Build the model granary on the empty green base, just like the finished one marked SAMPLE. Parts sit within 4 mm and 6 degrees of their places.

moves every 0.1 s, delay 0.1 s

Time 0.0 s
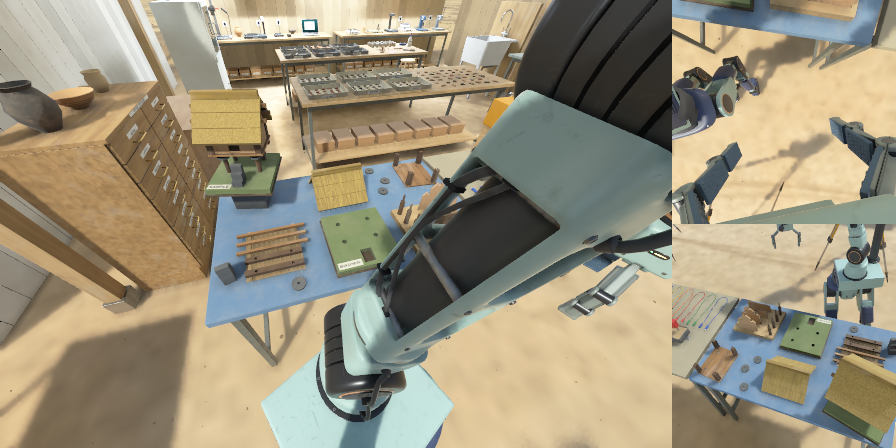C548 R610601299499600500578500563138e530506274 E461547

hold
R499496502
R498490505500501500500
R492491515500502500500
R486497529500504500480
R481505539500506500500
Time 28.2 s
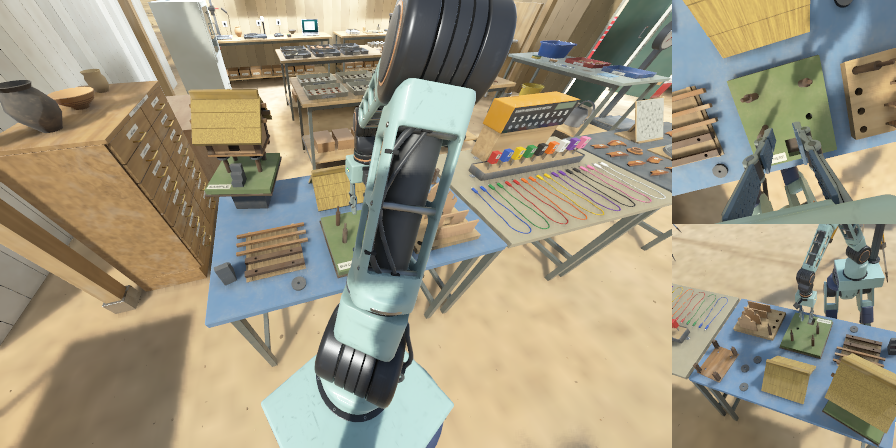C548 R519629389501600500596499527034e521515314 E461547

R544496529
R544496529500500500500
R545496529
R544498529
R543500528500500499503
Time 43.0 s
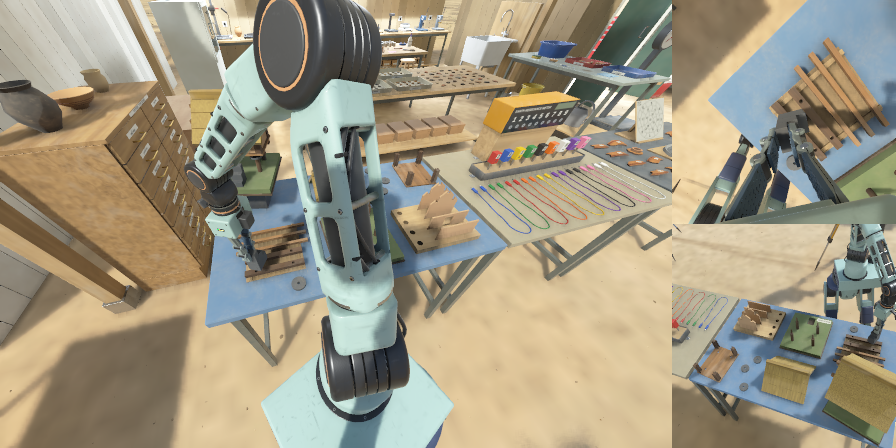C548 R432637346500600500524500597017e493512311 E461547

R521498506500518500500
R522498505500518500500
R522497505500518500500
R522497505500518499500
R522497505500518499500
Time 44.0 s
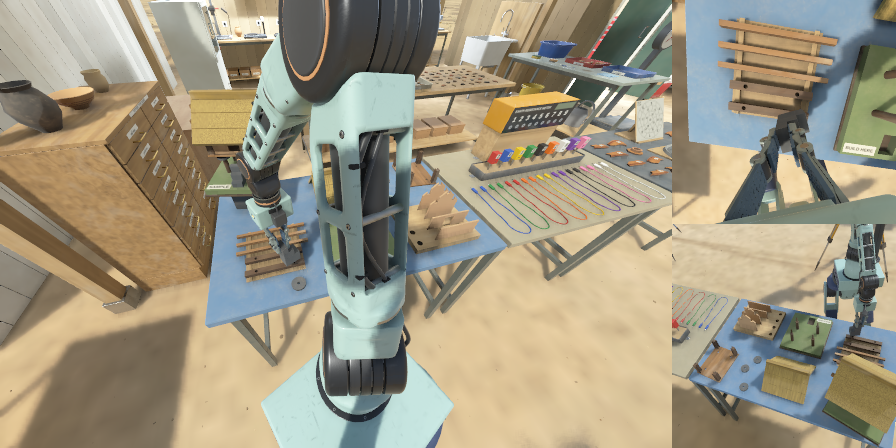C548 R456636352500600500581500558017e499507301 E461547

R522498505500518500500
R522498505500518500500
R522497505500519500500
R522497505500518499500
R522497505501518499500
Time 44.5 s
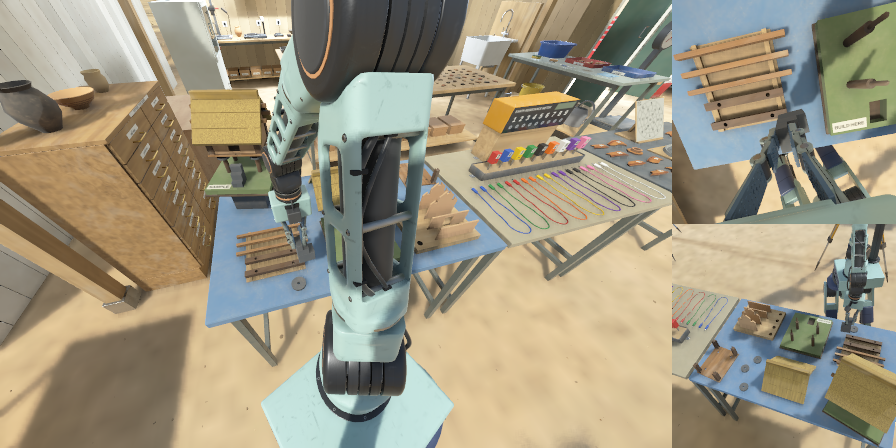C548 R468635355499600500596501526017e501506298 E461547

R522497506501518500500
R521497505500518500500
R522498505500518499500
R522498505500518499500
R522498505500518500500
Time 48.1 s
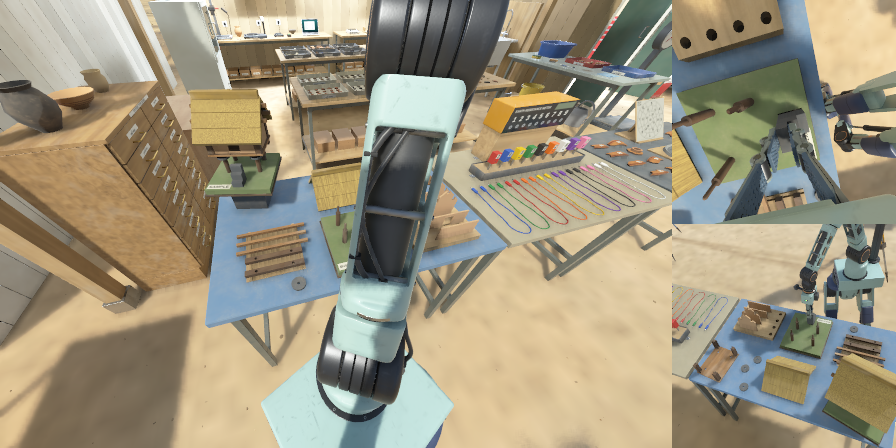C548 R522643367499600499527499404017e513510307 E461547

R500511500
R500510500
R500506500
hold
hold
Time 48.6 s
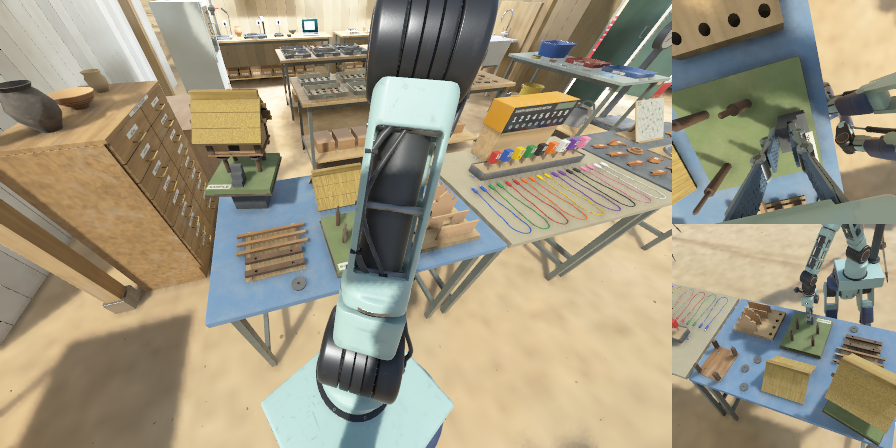C548 R522648367499600499527499404017e514512310 E461547

hold
R500500500
R500502500
hold
hold
R500502500500500500512
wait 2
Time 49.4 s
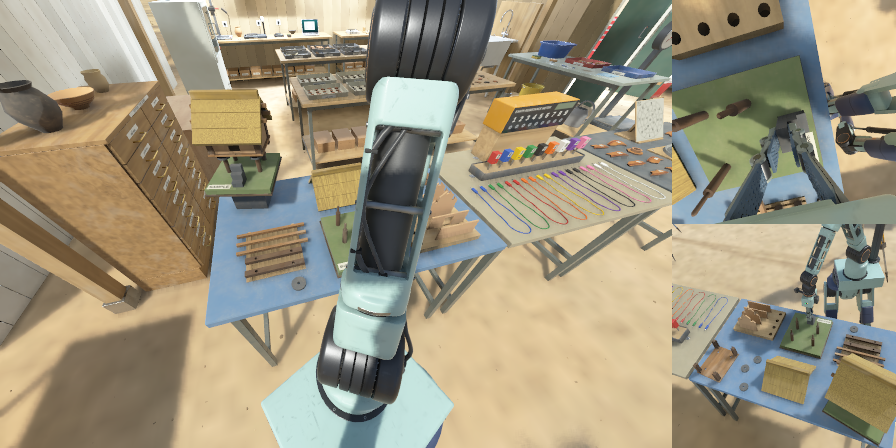C548 R522648367500600499527499404023e513512311 E461547

hold
hold
hold
R500493499
R500483499
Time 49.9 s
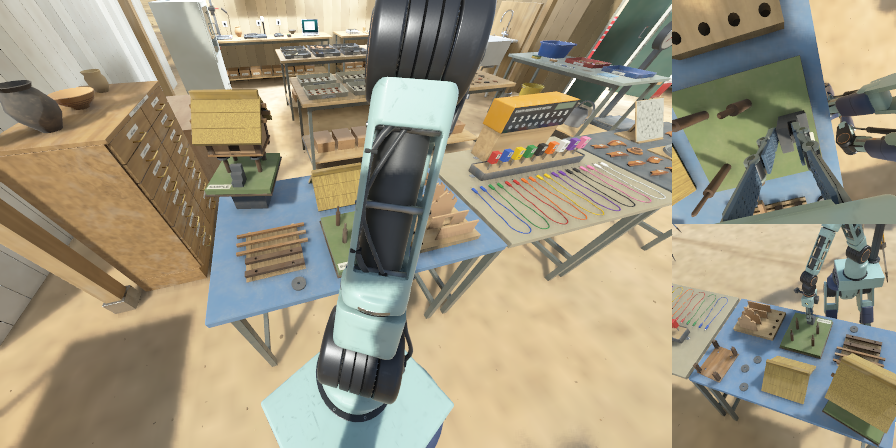C548 R522647367500600499527499404029e513511309 E461547

R498471500500499500500
R493465502500497500500
R480468506500494500500
R467477509500490499507
R456486512501487498500
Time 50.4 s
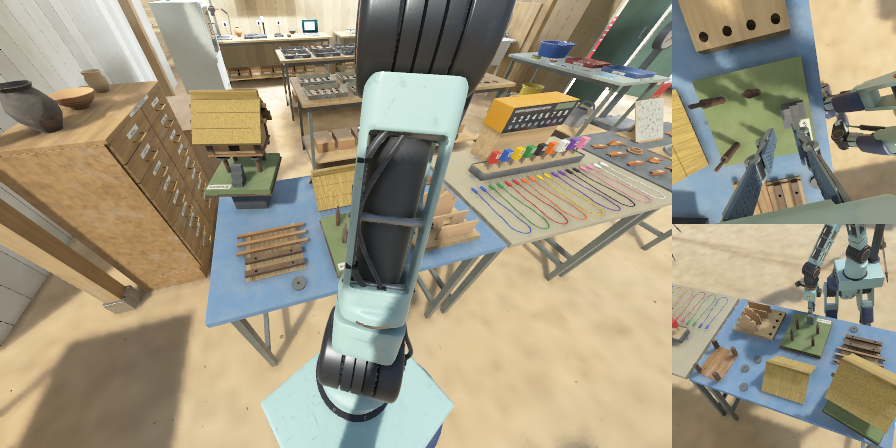C548 R514631369500600500536499407033e509507301 E461547

R451492513501485498513
R449494514501484498500
R449496513501485498513
R448497513501485499500
R448497514502484499512e490506514
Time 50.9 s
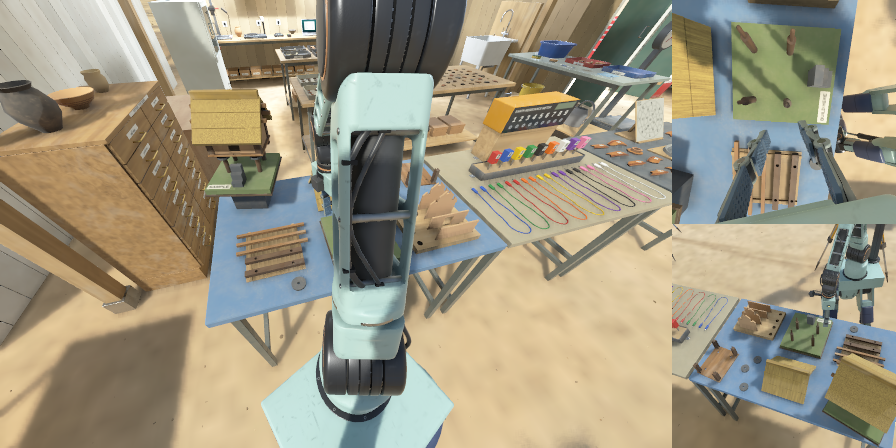C548 R486628376504600502561499421055e501509305 E461547

R449498514502484499500
R449497514502484499507
R447497514502484499500
R449498513502485499500
R449499513502484500500
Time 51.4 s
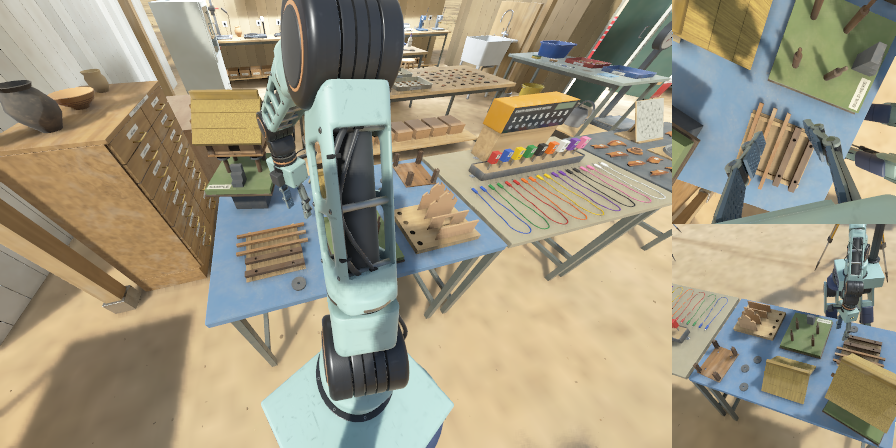C548 R458627384506600507582499443068e493514313 E461547

R449501513502484500500
R455505513503486500500
R463510510502489500500
R478513506501493500500
R491515503
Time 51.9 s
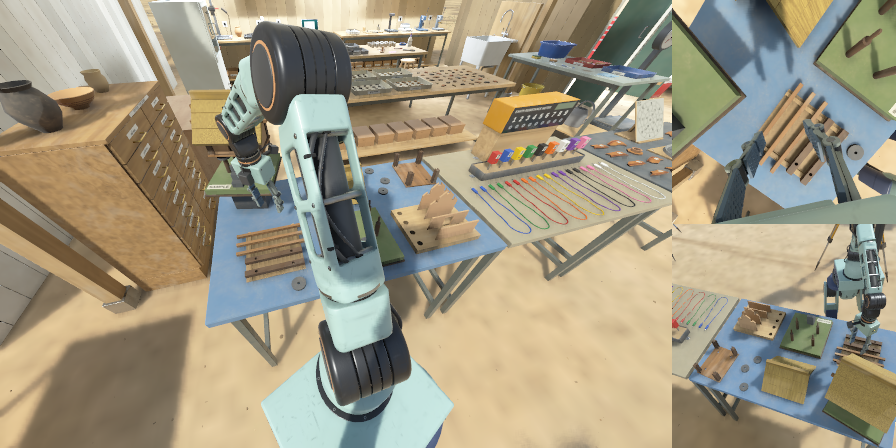C548 R436630390505599511593499464068e484521322 E461547

R498511501
R500507500501500501500
hold
hold
hold
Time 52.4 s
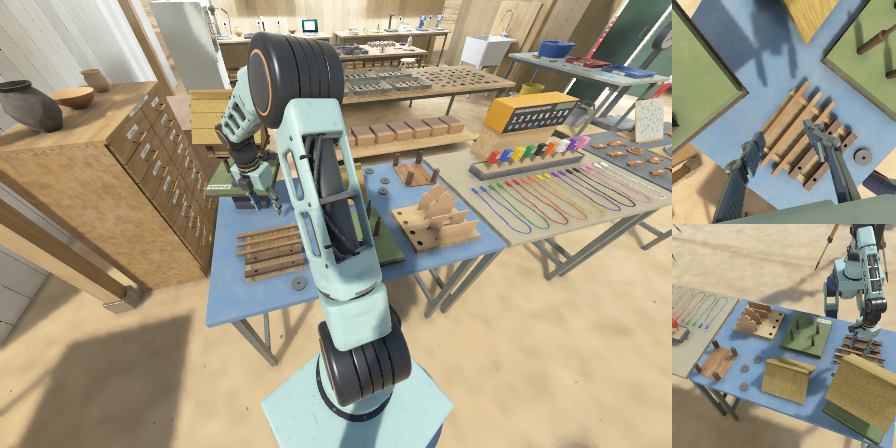C548 R436634390504599512593500464068e483522323 E461547

hold
E508500
E532500
E565500
E595500
E612500
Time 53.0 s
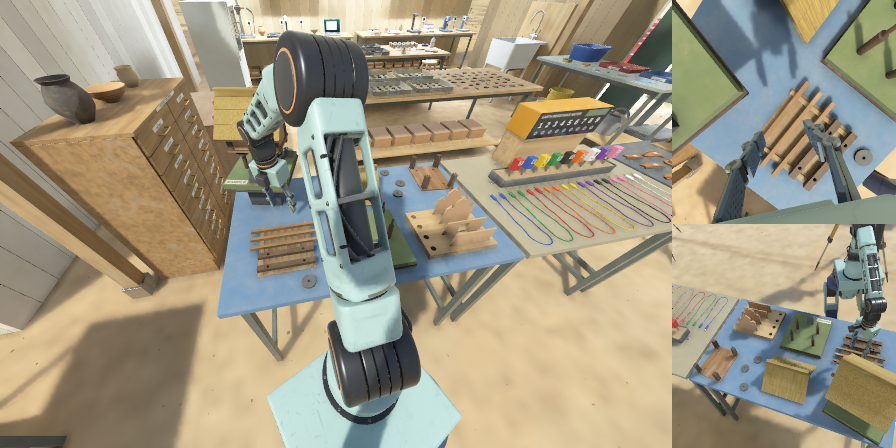C548 R463634397506599511586500449068e499522324 E471547

E611500
E590500
E557500
hold
hold
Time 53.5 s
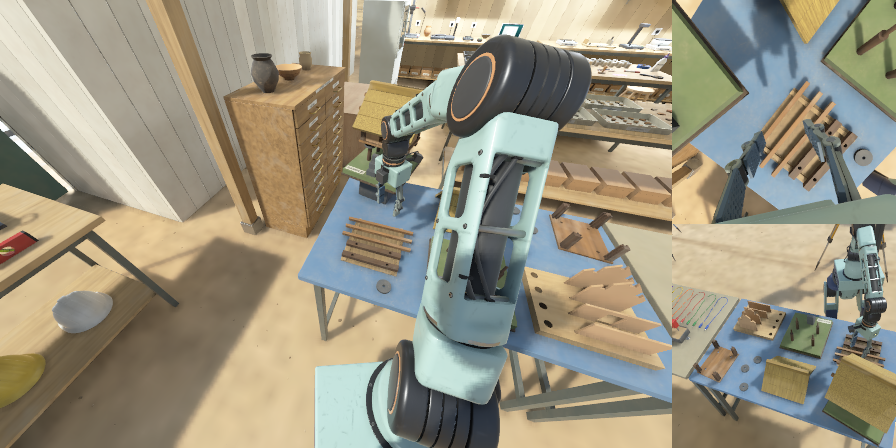C548 R544634393511599507553500415068e542522311 E498547

hold
hold
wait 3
B500498499
B500494496
B500490493
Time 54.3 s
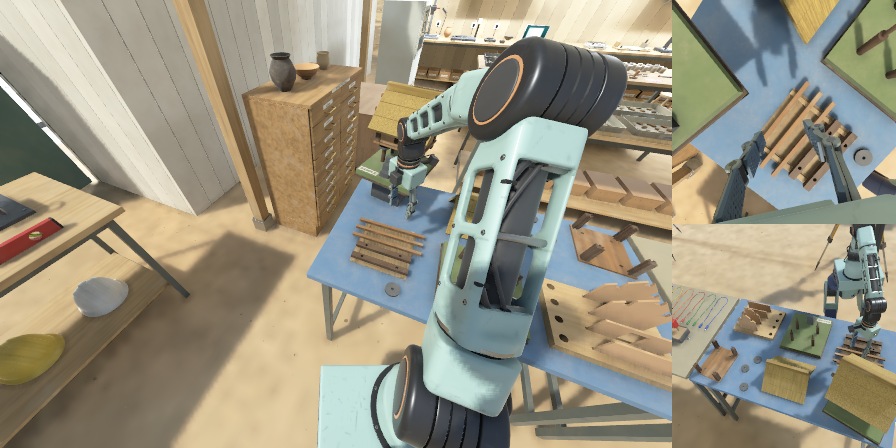C548 R551634391511599506550500414068e546522309 E500547

B500486490
B500483487
B501480485
B501476483
R500501500 B500473481
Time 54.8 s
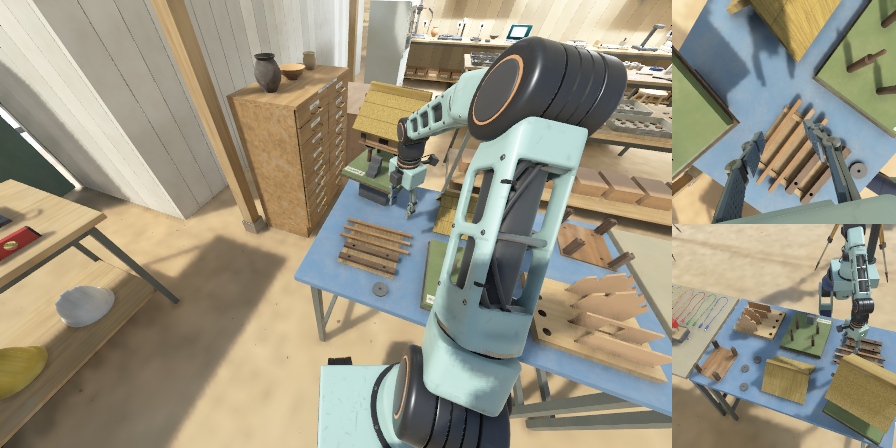C548 R551634391511599506550500414068e547522309 E500547

B500470478
B500468477
B500466476
B500464474
B500463473
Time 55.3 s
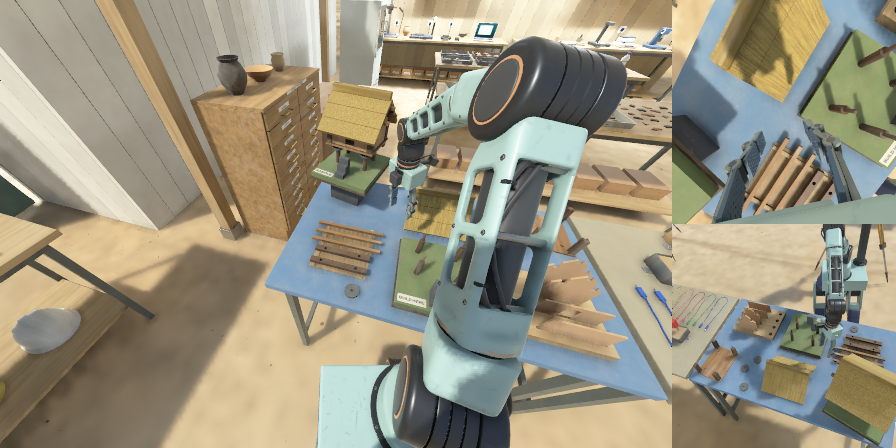C548 R550634391511599506550500414068e548522309 E500547

B500463473
B500463473
B500463473
B500463473
B500464474
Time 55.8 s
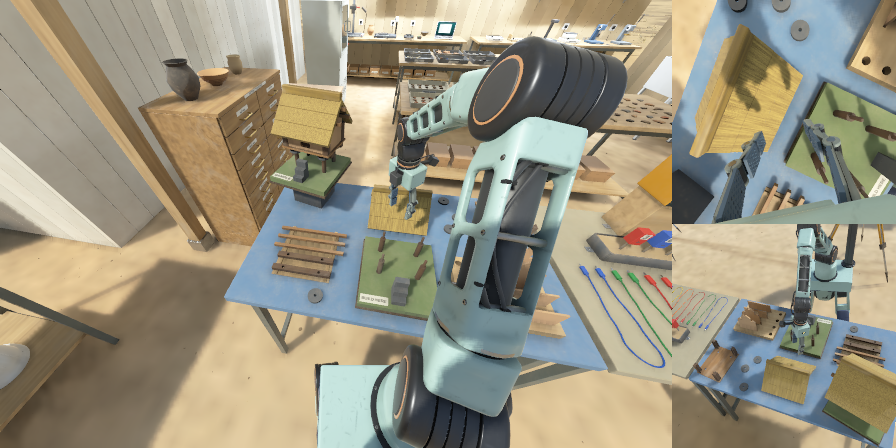C548 R550634391511599506550500414068e548522309 E500547

B500465474
B500466475
B501468477
B501471480
B500474481
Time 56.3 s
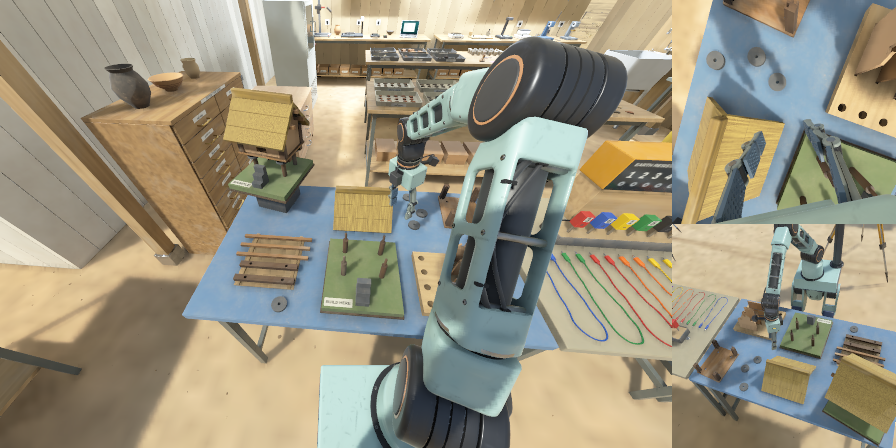C548 R550634391511599506550500414068e547522309 E500547

B500477483
B500480486
B500484489
B500488491
B500492493
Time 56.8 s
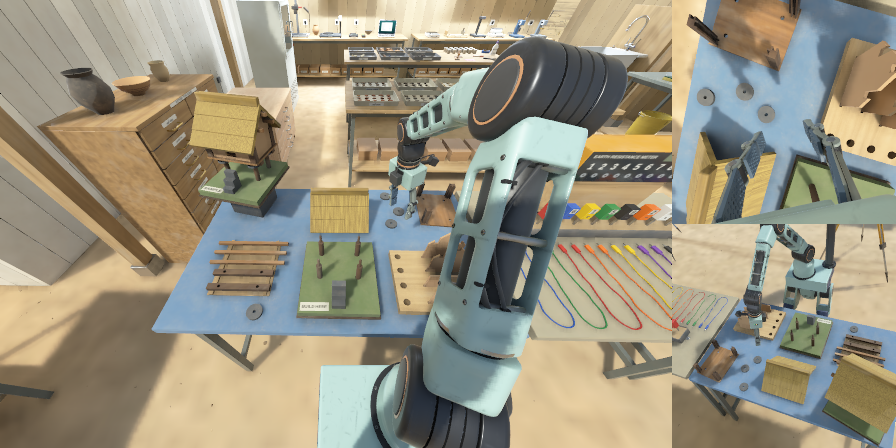C548 R550634391511599506550500414068e545522309 E500547

B500495496
hold
hold
hold
hold
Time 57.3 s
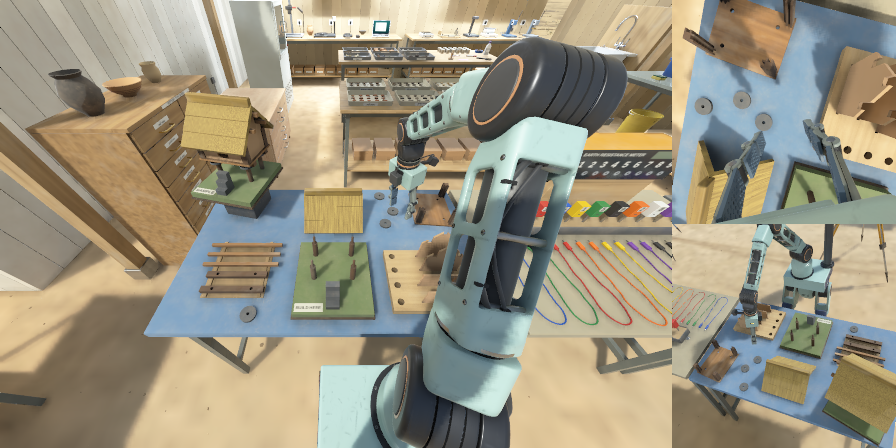C548 R550634391511599506550500414068e545522309 E500547

hold
R500495503
R501491507
R503498518
R505509530
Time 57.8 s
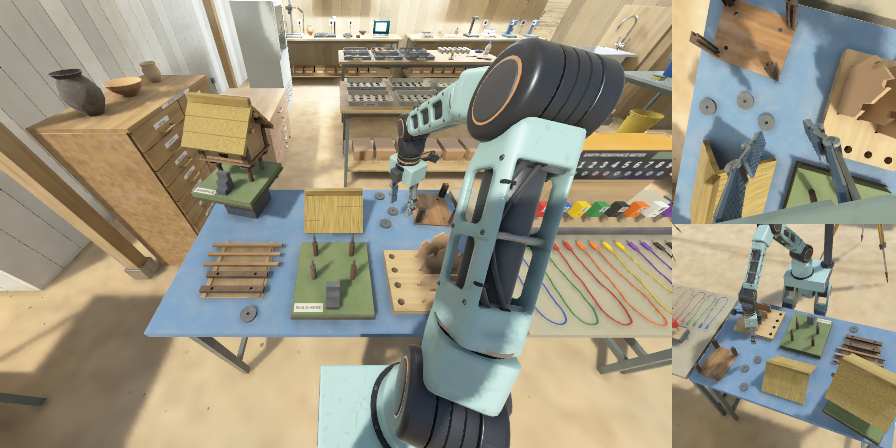C547 R551632395511599507550500414068e546524312 E500547

R507520538
R508526541
R507529541500500500500
R507531539
R506532533
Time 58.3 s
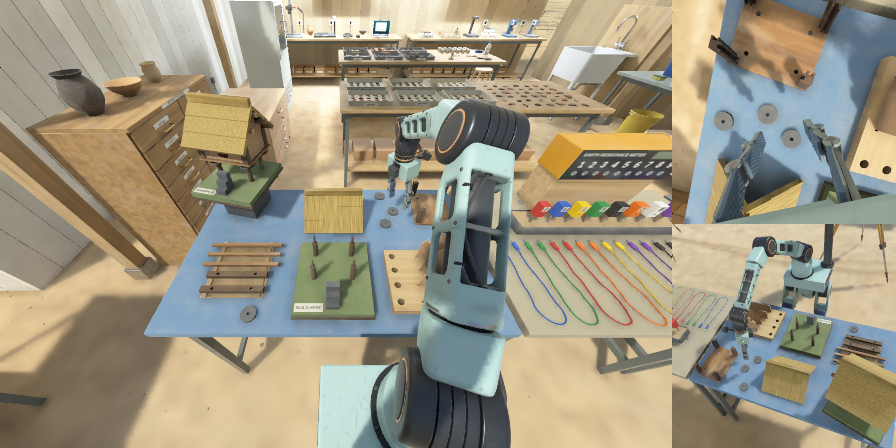C548 R554646416510599505550499414068e547546330 E500547

R505531526
R503525516
R501519507
R500511502
R500506500
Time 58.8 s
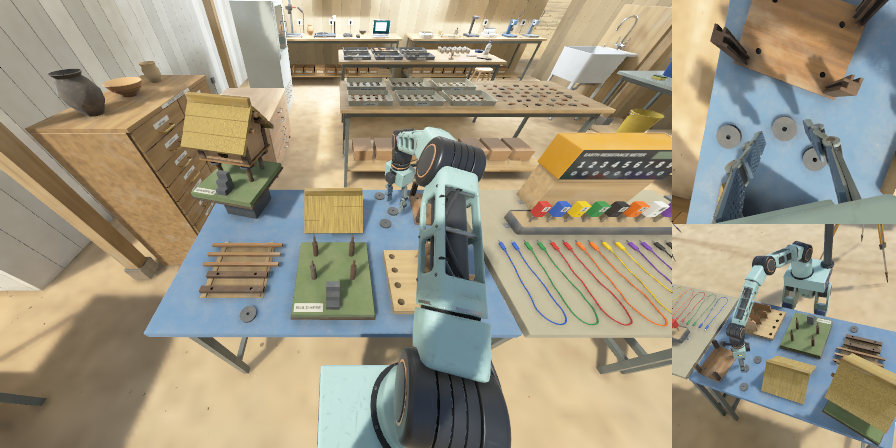C548 R556658424511599505550499414068e546559337 E500547

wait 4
R500500500
hold
hold
R501504501
R501508501
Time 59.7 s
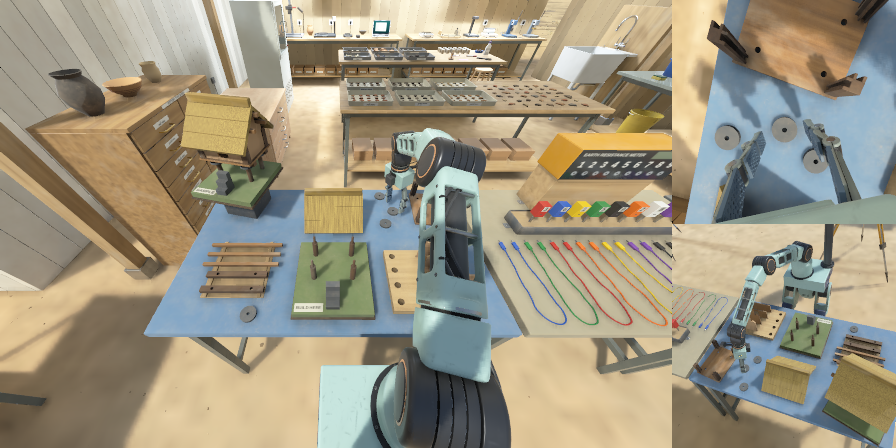C548 R556659424511599506550500414068e546560337 E500547

R501513501500500499500
R501514500
R501512500
R501508500
R500504500
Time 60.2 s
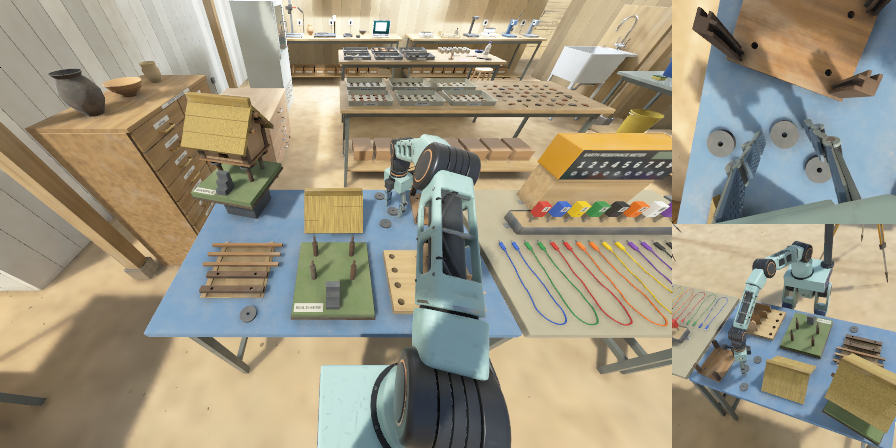C548 R557665424511599506550499414068e546563339 E500547

hold
hold
R500500500500500500460
R500500500500500500460
R500500500500500500460
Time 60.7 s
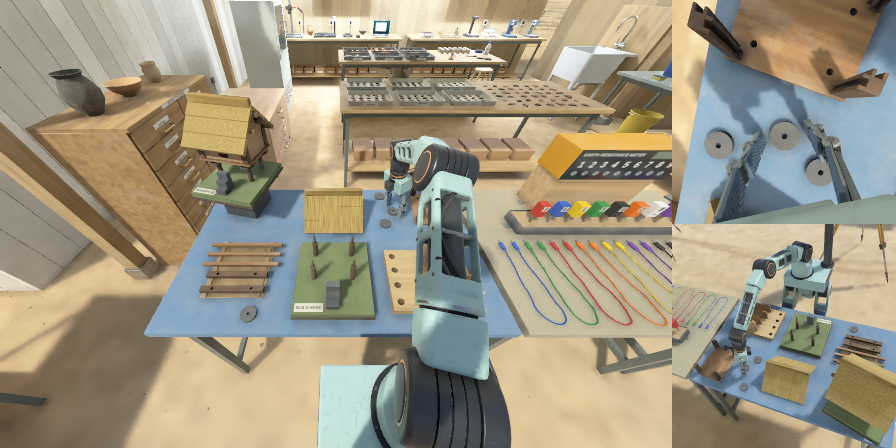C548 R557666424511599506550499414058e546563339 E500547

R500500500500500500460
R500500500500500500460
R500500500500500500490
R500500500500500500490
R500500500500500500490
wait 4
R499492498
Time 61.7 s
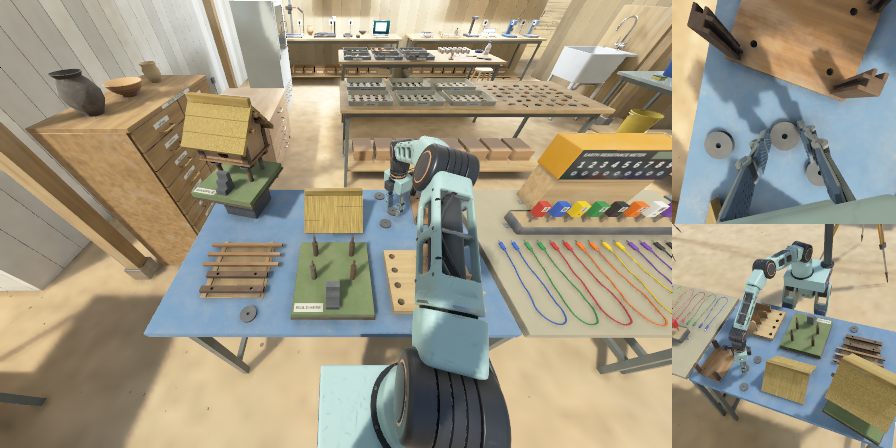C548 R556666424511599506550500414046e546563339 E500547

R496484495
R488476486e501473489
R480473476e498462484
R475472469
R472474465
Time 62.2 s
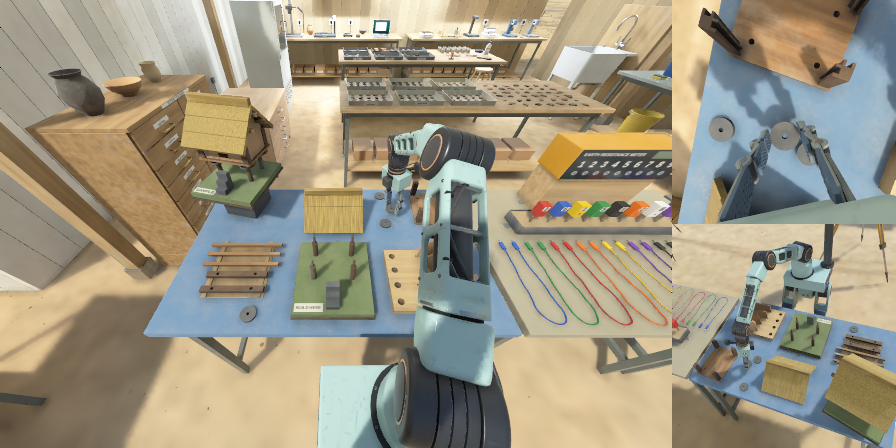C548 R550655417512599507550500414046e544546331 E500547

R470477463
R470479464
R470479464
R470478463
R470478463
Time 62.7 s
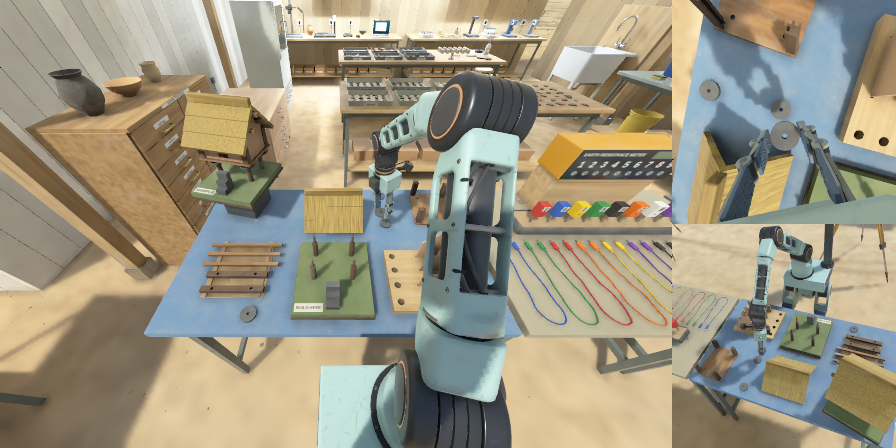C548 R534642396512599507550500414046e537526316 E500547

R470479463498500501500
R470479463
R470479464
R469480463
R470482463
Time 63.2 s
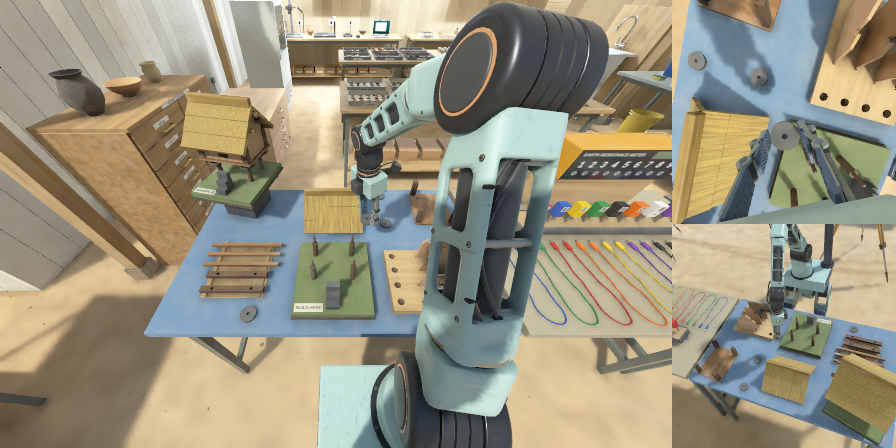C548 R518631376511599506550500414046e530513298 E500547

R474489468
R479497474
R487506485e500498495
R495511495
R499511500
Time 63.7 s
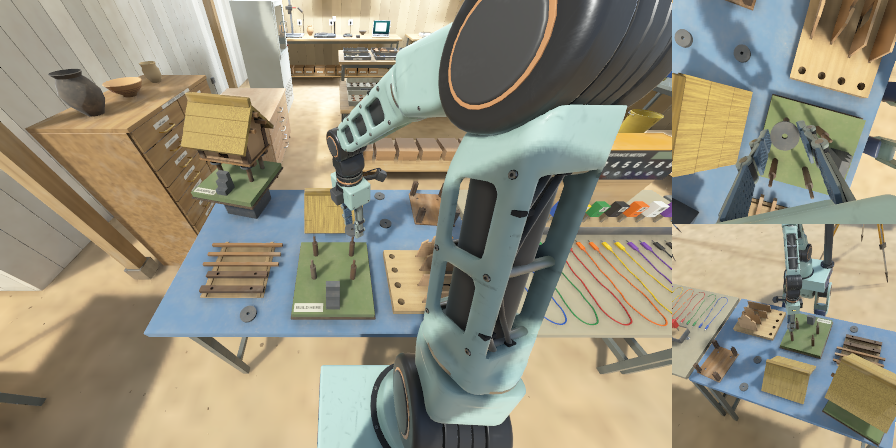C548 R508628363511599506550499414046e527509291 E500547

R499507500
hold
R501500500501500500500
hold
hold
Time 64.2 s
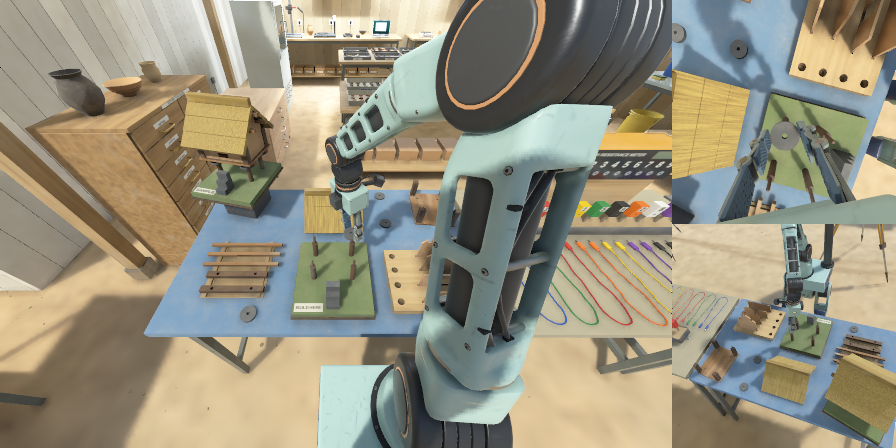C548 R507631362511599506550500413046e527510292 E500547

R500500500
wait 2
R502502501
R505505502
R504506501
R501506500
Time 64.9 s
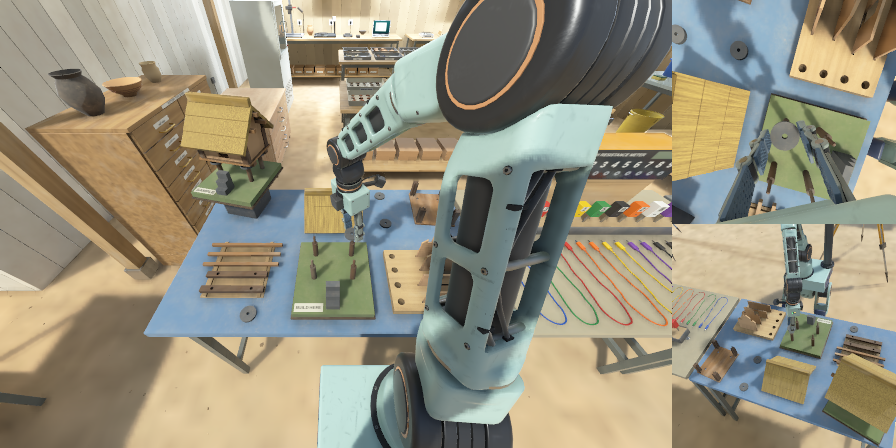C548 R508632363511599506550499414046e528510293 E500547

R500507500
R500510500
R500515500
R500519500
R500516500
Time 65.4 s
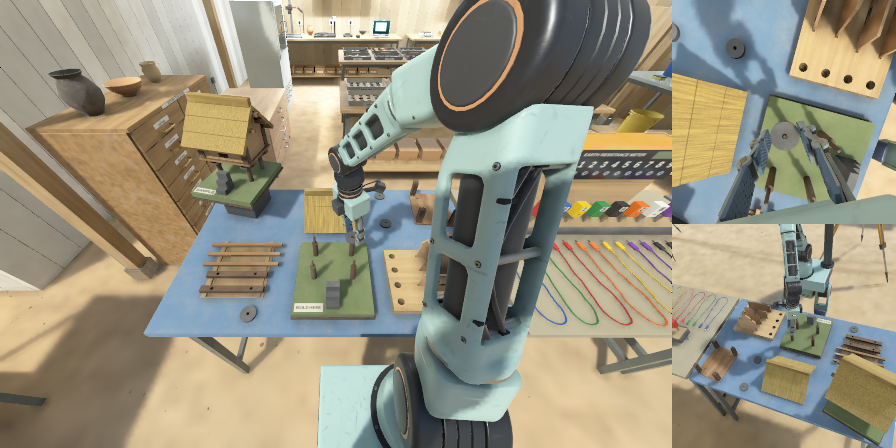C548 R509639363511599506550499413046e527512298 E500547

R500511500
hold
hold
hold
R500501500500500500513
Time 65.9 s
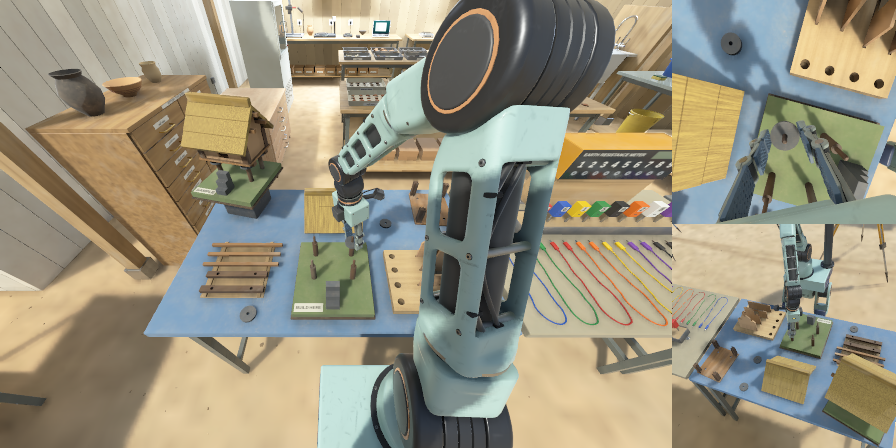C548 R509642363511599506550500414046e527513299 E500547

hold
hold
hold
R500500500
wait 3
R500492500
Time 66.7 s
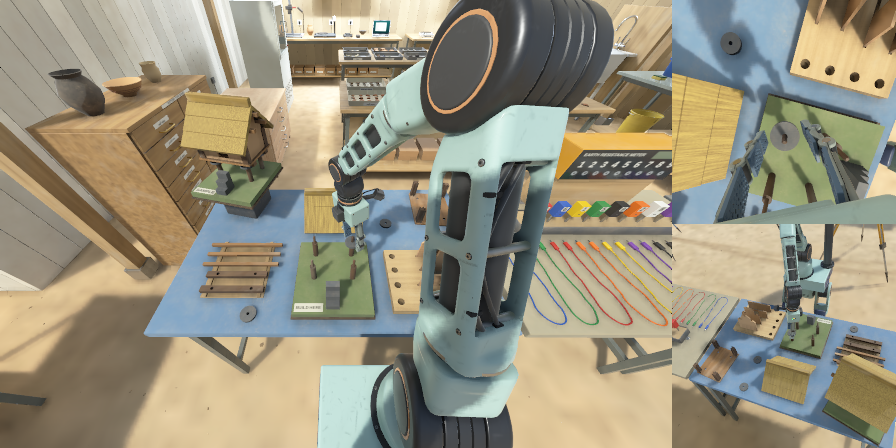C548 R509643363511599506550500414060e527513299 E500547

R501484502
R505479510500496499500
R509479522501492498500
R514483534501489497500
R518487542502486497503
